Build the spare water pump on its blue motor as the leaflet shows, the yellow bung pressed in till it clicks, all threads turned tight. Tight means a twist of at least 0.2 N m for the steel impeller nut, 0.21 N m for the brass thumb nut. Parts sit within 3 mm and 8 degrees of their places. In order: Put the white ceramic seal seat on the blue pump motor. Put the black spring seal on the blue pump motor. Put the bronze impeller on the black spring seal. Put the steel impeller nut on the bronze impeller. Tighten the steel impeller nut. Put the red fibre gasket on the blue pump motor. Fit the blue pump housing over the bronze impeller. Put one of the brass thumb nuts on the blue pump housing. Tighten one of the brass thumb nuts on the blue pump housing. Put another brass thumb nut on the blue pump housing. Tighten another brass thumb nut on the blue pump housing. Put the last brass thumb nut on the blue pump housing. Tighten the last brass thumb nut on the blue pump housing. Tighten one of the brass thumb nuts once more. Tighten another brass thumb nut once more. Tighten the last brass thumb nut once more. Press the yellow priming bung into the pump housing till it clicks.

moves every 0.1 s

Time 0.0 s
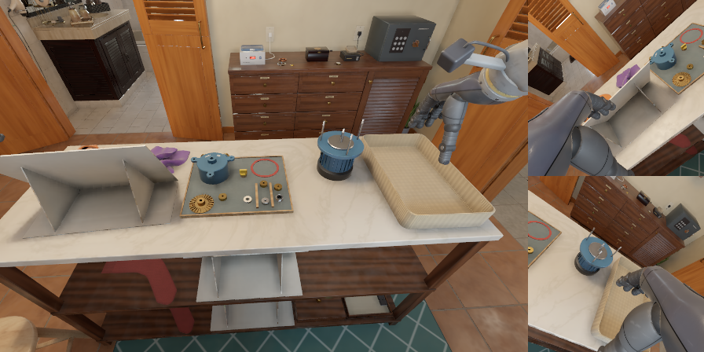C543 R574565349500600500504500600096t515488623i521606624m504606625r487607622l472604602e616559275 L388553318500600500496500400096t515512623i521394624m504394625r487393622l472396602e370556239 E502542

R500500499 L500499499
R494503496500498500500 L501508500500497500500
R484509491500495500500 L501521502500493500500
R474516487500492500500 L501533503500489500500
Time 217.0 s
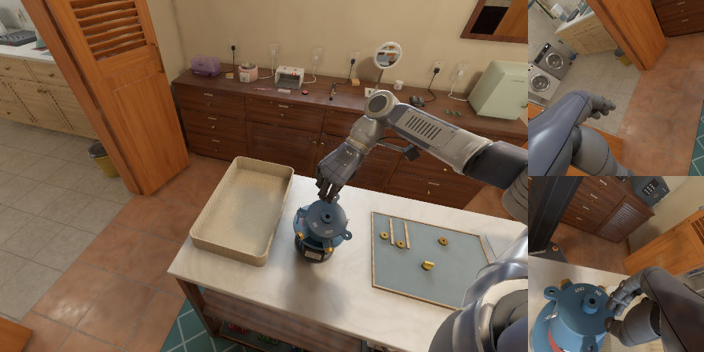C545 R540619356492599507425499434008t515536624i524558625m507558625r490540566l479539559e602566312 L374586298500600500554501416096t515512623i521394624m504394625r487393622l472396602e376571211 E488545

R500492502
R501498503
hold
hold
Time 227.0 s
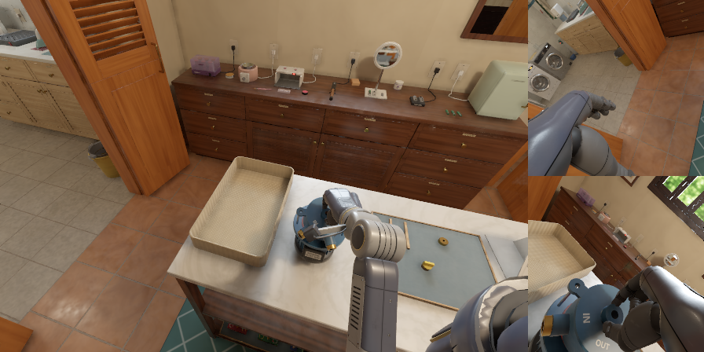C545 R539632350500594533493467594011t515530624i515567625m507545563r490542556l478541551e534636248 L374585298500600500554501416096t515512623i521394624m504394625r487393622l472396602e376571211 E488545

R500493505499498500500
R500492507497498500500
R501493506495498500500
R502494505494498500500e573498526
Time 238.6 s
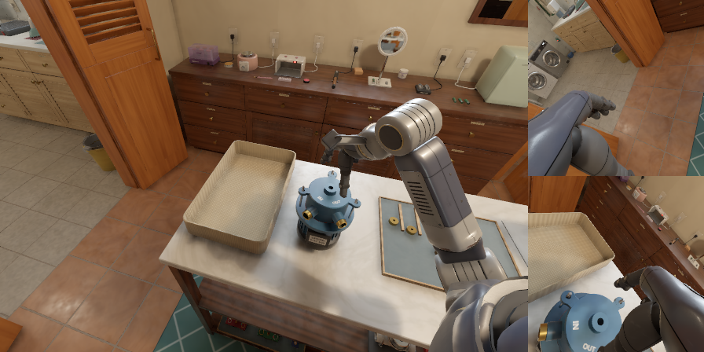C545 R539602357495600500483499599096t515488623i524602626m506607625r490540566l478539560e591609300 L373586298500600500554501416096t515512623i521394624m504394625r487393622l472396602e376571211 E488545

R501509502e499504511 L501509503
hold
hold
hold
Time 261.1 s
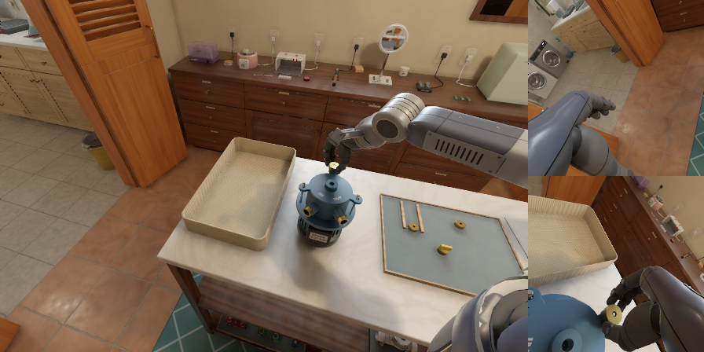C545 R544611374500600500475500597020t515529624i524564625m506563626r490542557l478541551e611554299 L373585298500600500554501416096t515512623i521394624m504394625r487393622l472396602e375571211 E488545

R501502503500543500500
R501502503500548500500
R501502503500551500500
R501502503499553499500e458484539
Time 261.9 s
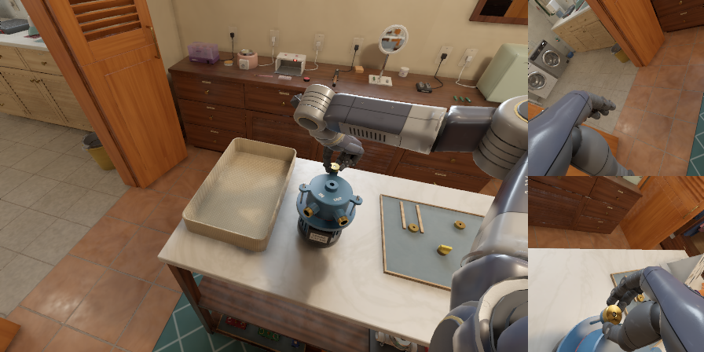C545 R545611374500600500591500541020t514528624i524564625m505563626r490543556l478542551e586551323 L374586298500600500554501416096t515512623i521394624m504394625r487393622l472396602e376571211 E488545

Rt501499500i500502500m500502500r500499501l500499500
Rt501498500i500503500m500503500
Rt501497500i500504500m500504500
Rt500497500m500504500
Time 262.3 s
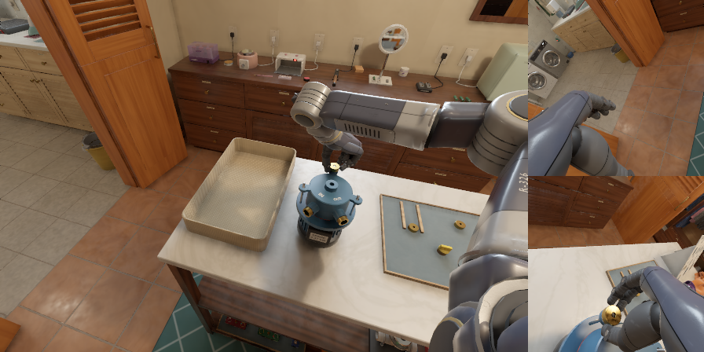C545 R545611374500600500593500537027t515525625i524567625m506566626r490542557l478541551e585550323 L374585297500600500554501416096t515512623i521394624m504394625r487393622l472396602e375571211 E488545

hold
Ri500501500m500502500r500500503l501498502
Rr500499504l501498505
Rm501501500
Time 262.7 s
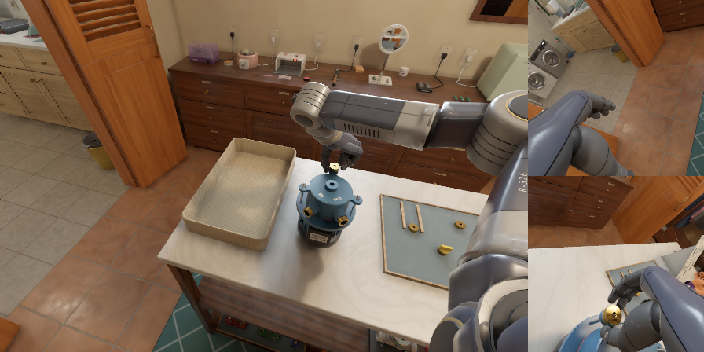C545 R545611374500600500593500537031t515523625i524569625m506570626r490541559l478539553e585550323 L374585297500600500554501416096t515512623i521394624m504394625r487393622l472396602e376571211 E488545

Rr500498504
Rl500500502
Rr500499503
Rr500500502l501500502
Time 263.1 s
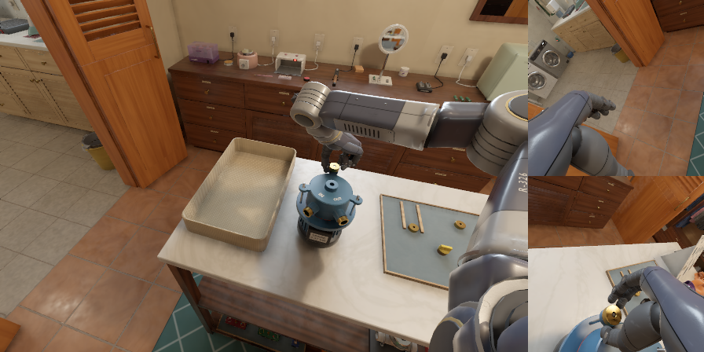C545 R544611374500600500593500537032t515523625i524569625m507570626r490539564l478539557e585550323 L374585297500600500554501416096t515512623i521394624m504394625r487393622l472396602e376571211 E488545

hold
R500502502500486501500r500501501l501500502
R500502502500465501500r500501501e521485483
R502502502500453500500l500500501
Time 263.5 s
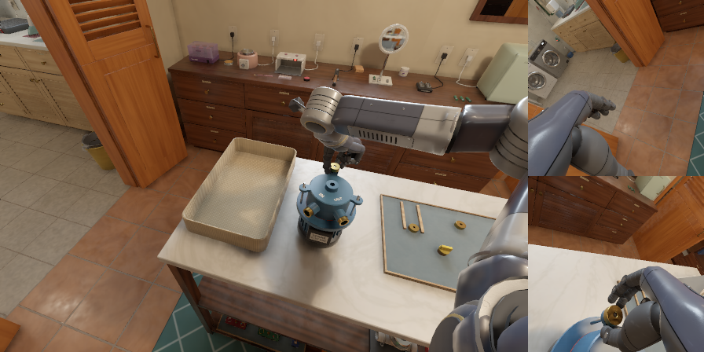C545 R544611374500600500575500566032t515523625i524569625m507570626r490540566l479539559e590549319 L374586297500600500554500416096t515512623i521394624m504394625r487393622l472396602e376571211 E488545

R502502501500449500500e539504469
R500502501500448501500
R500502502500448501500
R500502503500451501500e526504468
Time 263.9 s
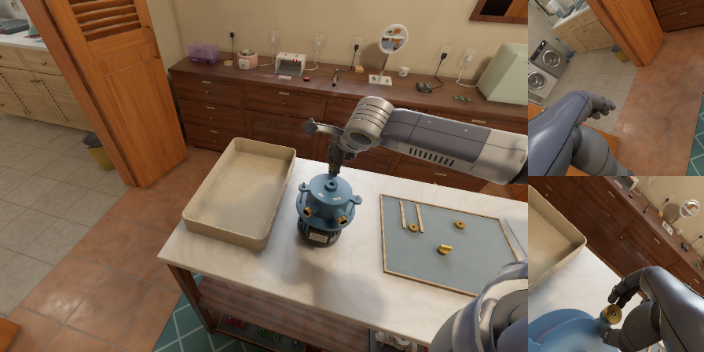C545 R544611374501600499507501600032t515523625i524569625m507570626r490540566l479539559e606554305 L373585298500600500554501416096t515512623i521394624m504394625r487393622l472396602e375571211 E488545

R500502503500456501500
R501501503500459501500
R501501503500460501500
R501502503500461501500
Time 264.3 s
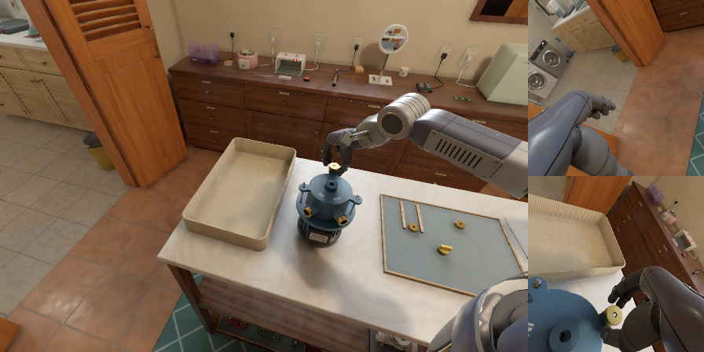C545 R544611374501600500448501585032t515523625i524570625m507570626r490540566l479539559e613561298 L373585298500600500554501416096t515512623i521394624m504394625r487393622l472396602e375571211 E488545

R501502502500461501500e500514501 Le505507488
R502502502500459500500e494508509
R501501503500457500500
R501501503500453500500e483505523
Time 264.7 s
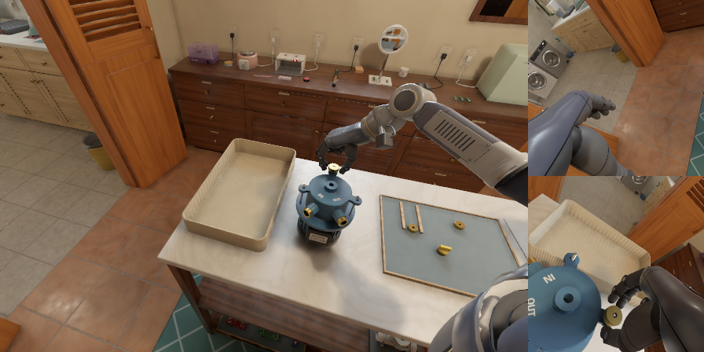C545 R544612374500600499407500538032t515523625i524570625m507570626r490540566l479539559e609571302 L373586298500600500554501416096t515512623i521394624m504394625r487393622l472396602e375572211 E488545

R501502503500450500500
R501501504500449500500e470493534
R501502504500450500500e467488532
R502501504500467500500e478487520
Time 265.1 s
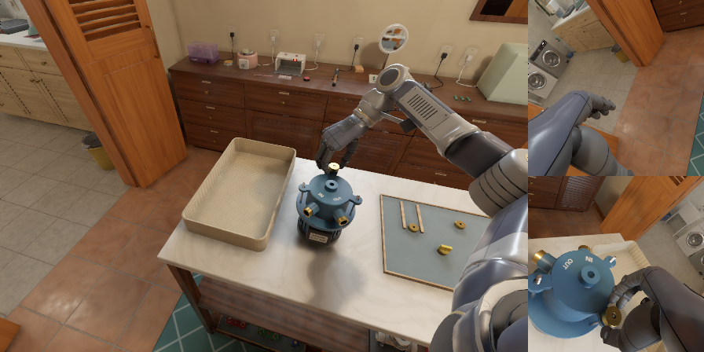C545 R543611373499600500406499466032t515523625i524570625m507570626r490540566l479539559e595570317 L373585297500600500554501416096t515512623i521394624m504394625r487393622l472396602e375571211 E488545

R502501504e495492504
hold
Rt500505500i500497501m500496500
Rt500506500i500496501m500494500
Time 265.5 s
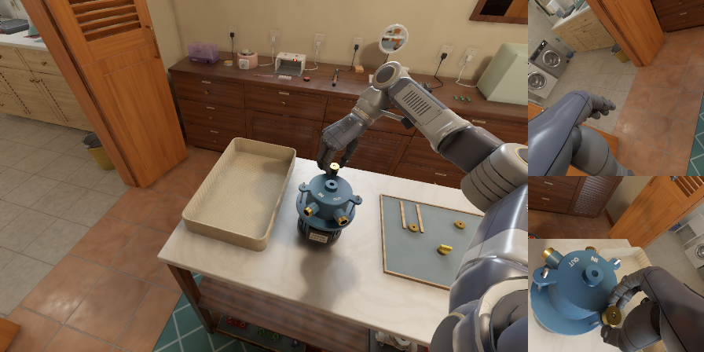C545 R544611374500600500407500462028t515526625i524568626m507568626r490540566l479539559e592569319 L373585297500600500554501416096t515512623i521394624m504394625r487393622l472396602e375571211 E488545

Rt500506500i500495500m500494500
Rt500501499i500493499m500494499
Ri500493499m500494499
Rt500504499i500499499m500499499
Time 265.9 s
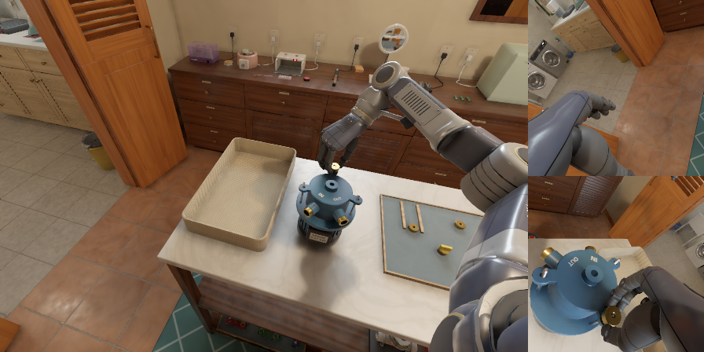C545 R544611374500600500407500462022t515525624i524562626m507562626r490540566l479539559e593569319 L373585297500600500554500416096t515512623i521394624m504394625r487393622l472396602e376571211 E488545

Rt500511498i499498499m500498499r500500499l500500499
Rt501516496i499496498m499496498r500500497l501500497
R501502503500502500500t501516496i499494499m499494498
R501502503500519500500r500500497l501501497
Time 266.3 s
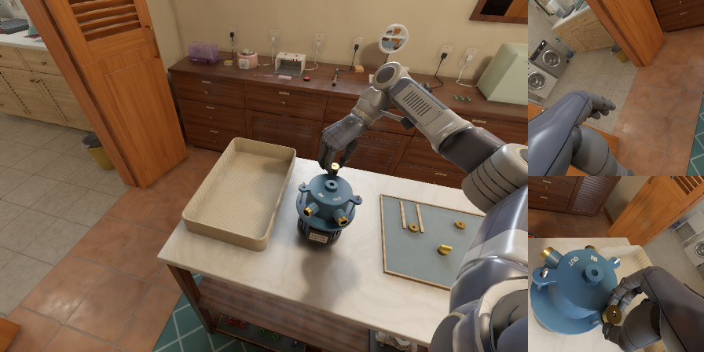C545 R544611374500600500406500467020t515528624i524563625m506562625r490540563l479539557e593569319 L373585297500600500554500416096t515512623i521394624m504394625r487393622l472396602e375571211 E488545

R501502503500540500500r500500497e537501468
R501502502500550500500i498493498l500500498
R501502502500551500500r500500497l500500498e535492461
R500502503500548501500
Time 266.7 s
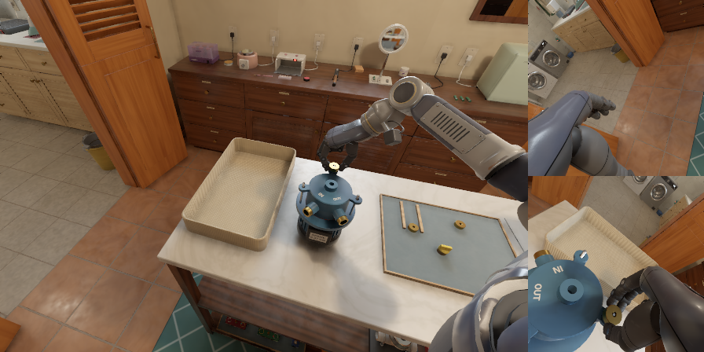C545 R544611374501600499408501539020t513529624i524563626m506563625r490540560l479540554e607570305 L373585297500600500554501416096t515512623i521394624m504394625r487393622l472396602e375571211 E488545

R500502503501545501500t504514497r500501497l500501498e521468472
R500502502501542500500e514456479
R501502502500539500500
R501502502500536501500t503514496r499501499l500501499e498454494
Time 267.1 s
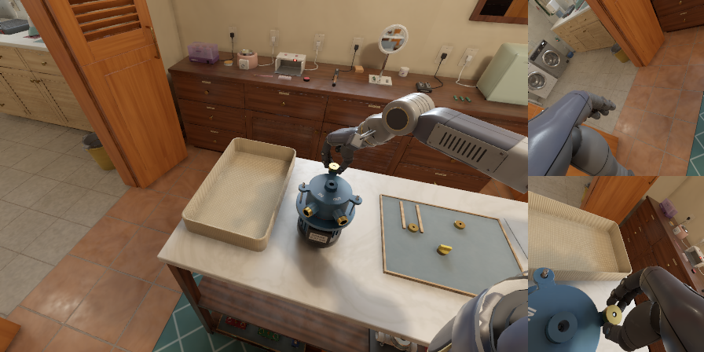C545 R544611374501600500447500585020t514529625i524563626m506563625r490541557l479540552e612559298 L373586298500600500554501416096t515512623i521394624m504394625r487393622l472396602e375571211 E488545

R500502502500536501500e494468502
R500502502500538500500e493494510
R500502503500539500500r500501499l500501499e489506518
R500502503500544500500
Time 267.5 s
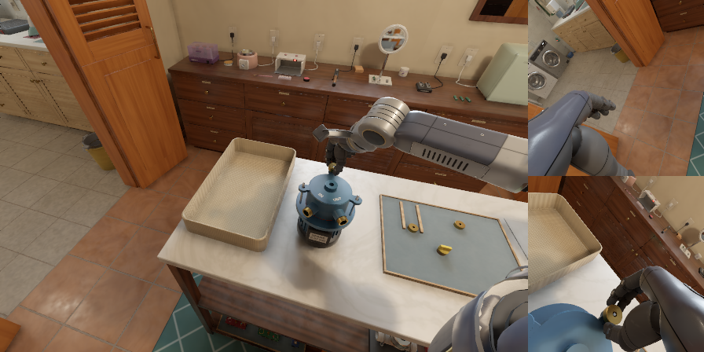C545 R544611374500600500502500600020t513529624i524564626m506563626r490542556l478542551e610556301 L373586298500600500554501416096t515512623i521394624m504394625r487393622l472396602e375571211 E488545

R500502503499550500500e471486534
R500502503499552499500
R500502503499552499500e456484538
R501502503500553499500e454487535
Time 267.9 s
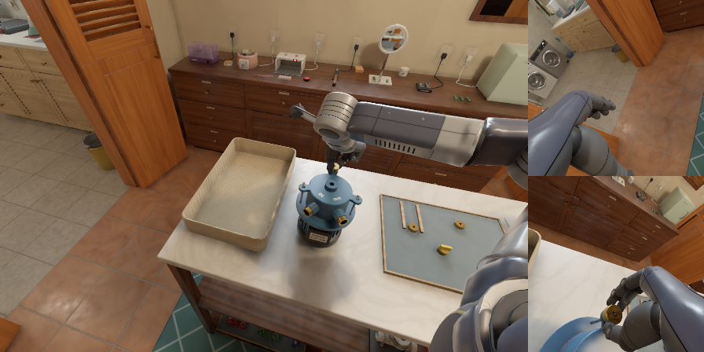C545 R544611374499600500571500570020t513529624i524564626m506563625r490542556l478542551e596552316 L373585298500600500554501416096t515512623i521394624m504394625r487393622l472396602e375571211 E488545

R501502502500551499500t504510498i499494498m500495498r500501500e457491529
R500502502499533499500t501504499i500498499m500498499e469490518
Rt499500500i500501500m500501500r500499500e483486507
R500502502499503500500t500498500i500502500m500502500r500499500
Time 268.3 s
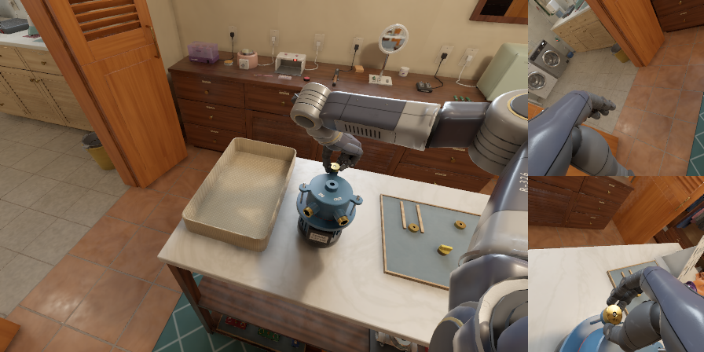C545 R544611374500600501593500538022t513528624i524565626m506564625r490542556l478542551e585550323 L374585297500600500554501416096t515512623i521394624m504394625r487393622l472396602e376571211 E488545

Rt500497500i500503500m500503500
R500502502499500500500t501496500i500504500m500504500
Ri500504500m500505500r500498502l500499501
Rt501498500r500499506l501498505
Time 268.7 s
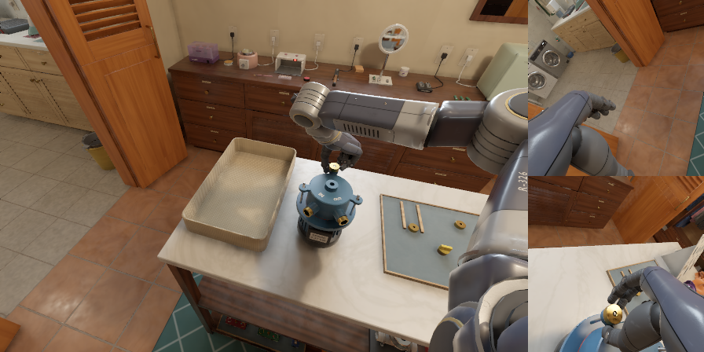C545 R544611374500600500593500537031t514524624i524569626m506569625r490541557l478541551e584550323 L374585297500600500554501416096t515512623i521394624m504394625r487393622l472396602e376571211 E488545

Rr500499506l500498504
Rt501500500m501500500l501499505
R501502502500498500500r500500502l501499504
R501502503500480500500r500500502l501499504
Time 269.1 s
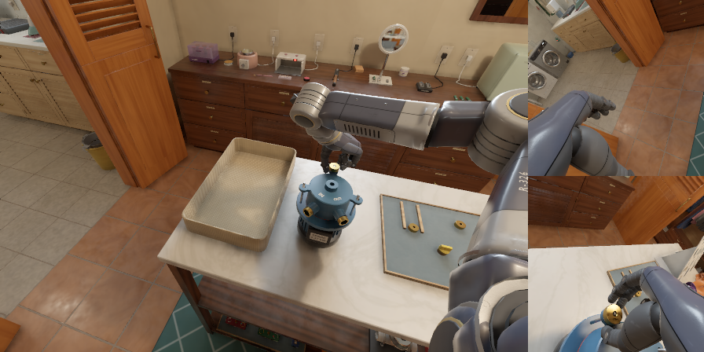C545 R544611374500600500591500542032t515524624i524570626m507570625r490540563l479539558e585550323 L374585297500600500554501416096t515512623i521394624m504394625r487393622l472396602e376571211 E488545

R501502503500460501500r500500502l500500502e527486479
R502502501500451501500r500500502l500500501
R502502500499449500500r500500502
R500502501499448500500
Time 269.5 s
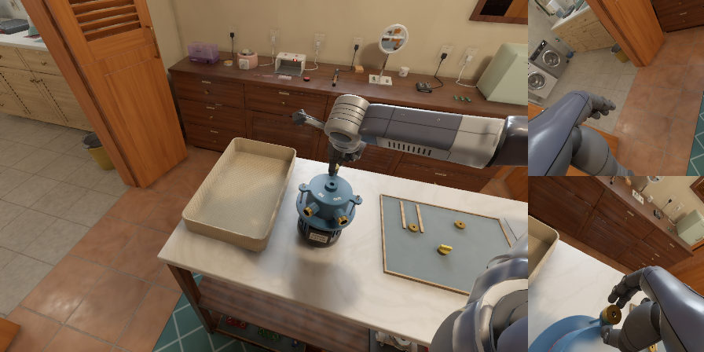C545 R544611374501600499539500592032t515524624i524570626m507570625r490540566l479539559e599549312 L374585297500600500554501416096t515512623i521394624m504394625r487393622l472396602e375571211 E488545

R500502502500448501500
R500502503500453501500e524499469
R500502503500458501500e515495477
R501502502500461501500
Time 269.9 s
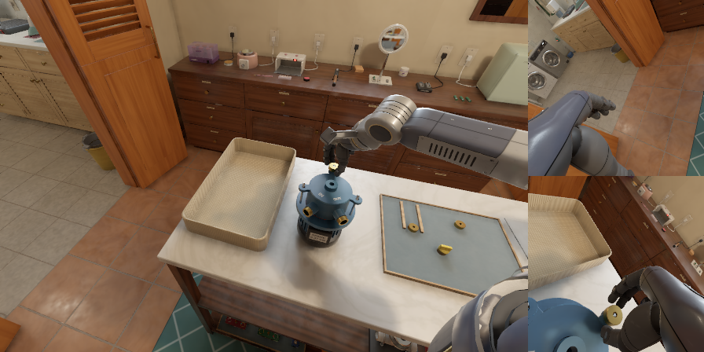C545 R544611374501600500471501596032t515524624i524570626m507570625r490540566l479539559e610552300 L373585298500600500554501416096t515512623i521394624m504394625r487393622l472396602e375571211 E488545

R501502502500463501500
R502502503500463501500
R502502503500462501500e500516501 Le505507488
R501502503500460501500
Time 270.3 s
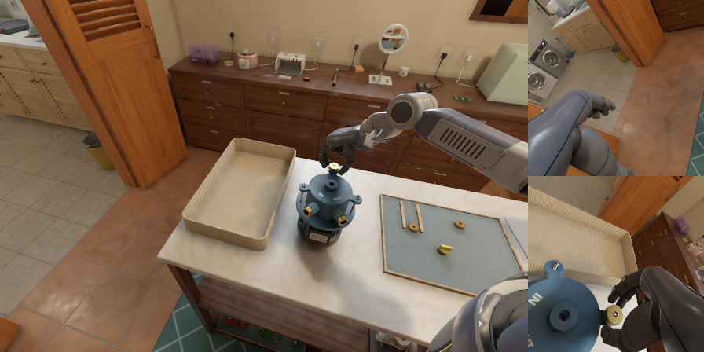C545 R544611374500600500424500565032t515524624i524570626m507570625r490540566l479539559e612563298 L373585298500600500554501416096t515512623i521394624m504394625r487393622l472396602e375571211 E488545

R501501503500458500500e490511515
R501501503500454500500
R501501503500450500500e476502530
R501502503500449500500
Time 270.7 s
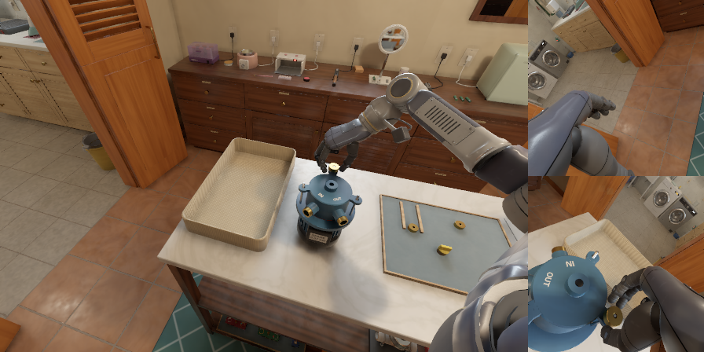C545 R544611374499600500400499500032t515524624i524570626m507570625r490540566l479539559e604570309 L373586298500600500554501416096t515512623i521394624m504394625r487393622l472396602e375571211 E488545

R502501504500451499500e467489532
R502502504500468499500e478488520
R501502504500488500500e494491506
hold
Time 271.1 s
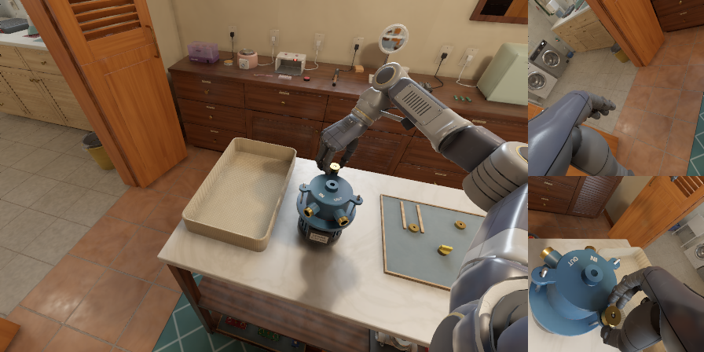C545 R544611373499600500407499462032t515524624i524570626m507570625r490540566l479539559e593568319 L374586297500600500554500416096t515512623i521394624m504394625r487393622l472396602e376571211 E488545

R502501503500500499500t500504500i500496500m500496500
R502502504t500505500i500495500m500495500
Rt500505500i500494500m500494500
Rt500499500i500494500m500494500
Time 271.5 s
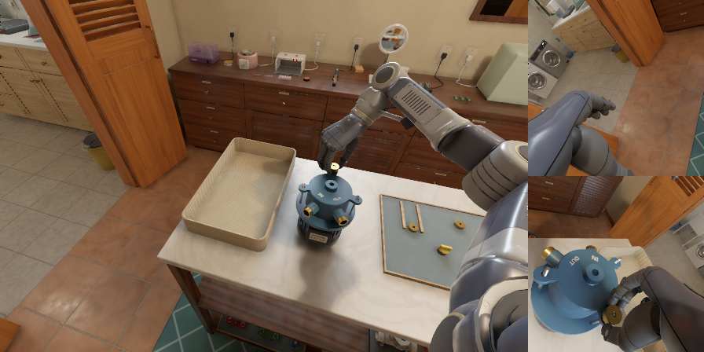C545 R544611374500600500407500462023t515526625i524564626m507564626r490540566l479539559e592568319 L373585297500600500554501416096t515512623i521394624m504394625r487393622l472396602e375571211 E488545

Ri500494500m500494500
Rt500502499i500499499m500499499
Rt501509498i499498499m499499499r500500499
Rt501515497i499497499m499497498r500500497l500500498
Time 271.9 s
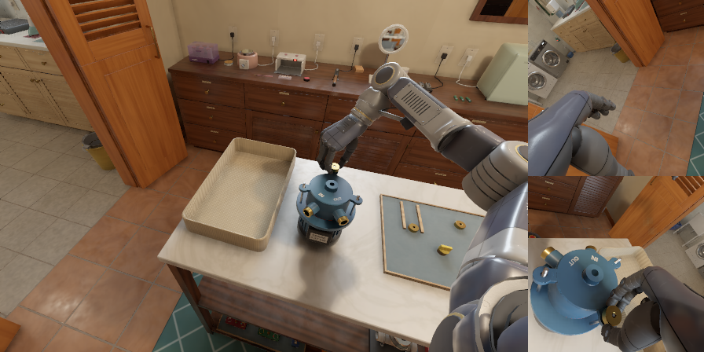C545 R544611374500600500407500462022t515526624i524563625m506563625r490540566l479539559e593568319 L373585297500600500554501416096t515512623i521394624m504394625r487393622l472396602e376571211 E488545

R502501503500502500500t501516496i499494498m500494497l501500497
R501502503500519500500t501514497r500500497
R500502503500540500500t502513497i499493498r500500497l501501497e538501466
R501502502500550500500m499494498r500500497
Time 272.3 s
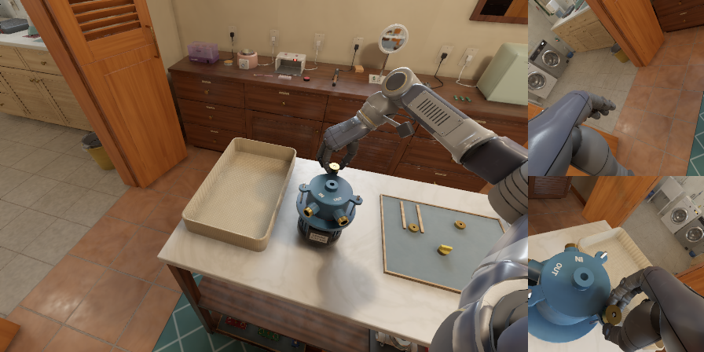C545 R544611374501600500400501501020t514528624i524563625m507562625r490540561l479540555e600569313 L373585297500600500554500416096t515512623i521394624m504394625r487393622l472396602e376571211 E488545

R501502502500551501500r500500497l500500498e535489461
R501502502500548501500r500500497l500500498
R500502502500545500500e520463472
R500502502500542500500t503513497i499493498r500501498l500501498
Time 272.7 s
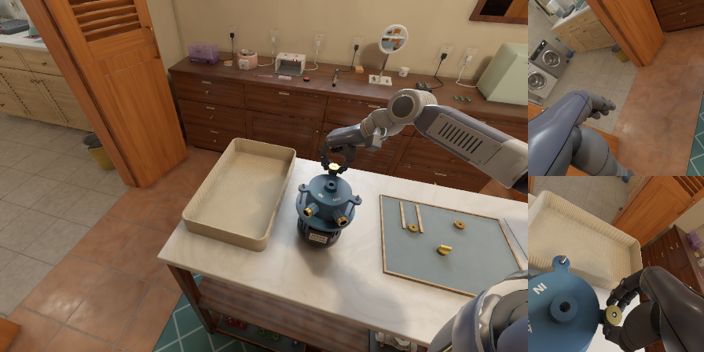C545 R544611374501600499425501566020t514528624i524563625m506562625r490540558l479540553e611564300 L373586298500600500554501416096t515512623i521394624m504394625r487393622l472396602e375572211 E488545

R501502502501539500500e503449487
R501502502500537500500
R500502502500536500500r499501499l500501499e494470501
R500502502500536500500e494496508
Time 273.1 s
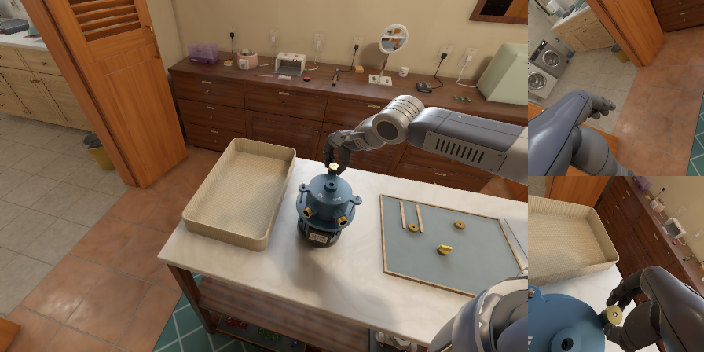C545 R544611374500600500472500596019t511529624i524563625m506563625r490541557l478541551e611550298 L373586298500600500554501416096t515512623i521394624m504394625r487393622l472396602e375571211 E488545

R501502502500537500500t506513497r500501499e492511515
R501502503500543500500
R501502503500549499500
R500502503500552499500t506512497i498492498m500492497r499501499
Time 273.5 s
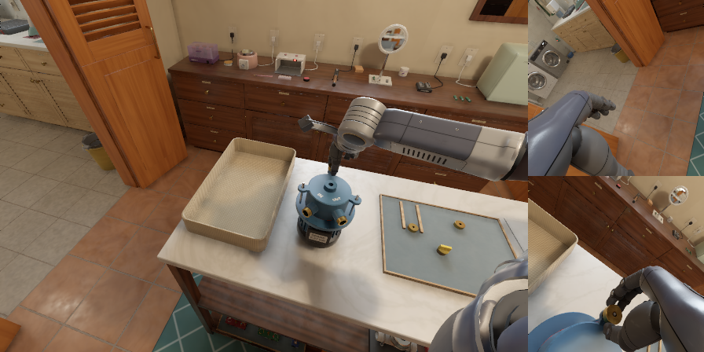C545 R544611374499600500537500593020t513529624i524563626m506563625r490542556l478542551e604553308 L373585298499600500554501416096t515512623i521394624m504394625r487393622l472396602e375572211 E488545

R500502503499553499500e458487538
R500502503499553499500e453486536
R500502502499551498500t504511497i499493498m500494498e454491531
R500502502500534498500t501505499i500497499m500498499e467490519
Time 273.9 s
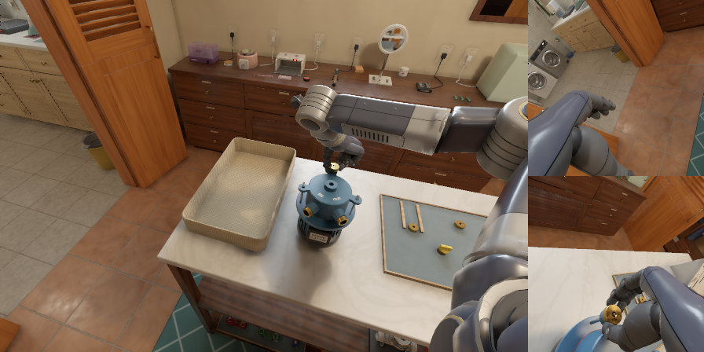C545 R544611374500600500590500543020t515528624i524563626m506563625r489543556l478542551e588551321 L373585298500600500554501416096t515512623i521394624m504394625r487393622l472396602e376571211 E488545

R499502503500514499500t499500500i500501500m500501500e482487508
R500502502t499498500i500502500m500502500
Rt500497500i500503500m500503500
Rt501496500i500504500m500504500
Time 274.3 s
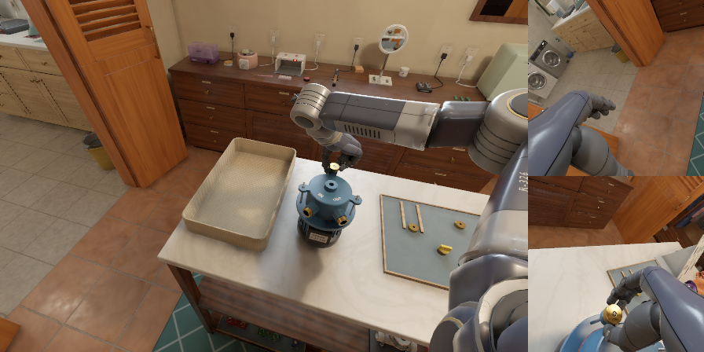C545 R544611374500600501593500537025t513526624i524566626m506566626r489543556l478542551e585550323 L374585298500600500554501416096t515512623i521394624m504394625r487393622l472396602e375571211 E488545

Rt501495500i500505500m500505500r500499504l501498502
R500502502499500500500t502495500l501497503
Rr501497504l500499505
Rr500499505l500499503
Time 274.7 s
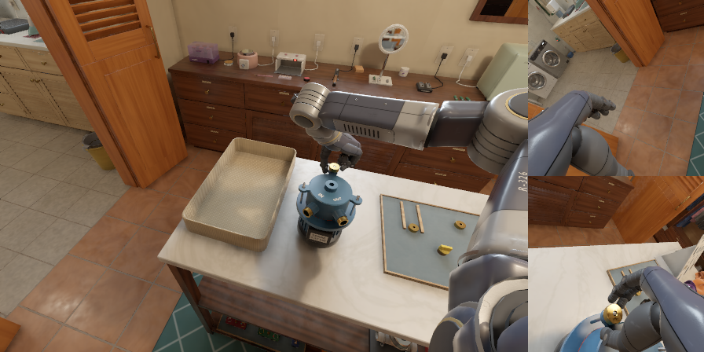C545 R544611374500600500593500537034t515521624i524571626m506570626r490540561l478539555e585550323 L374585297500600500554501416096t515512623i521394624m504394625r487393622l472396602e376571211 E488545

Rt501499500l500500502
R501502503i500499500r500501503l500500502
Rr500500502
Rt500502501r500500502l501500502
Rt499503500l501500502
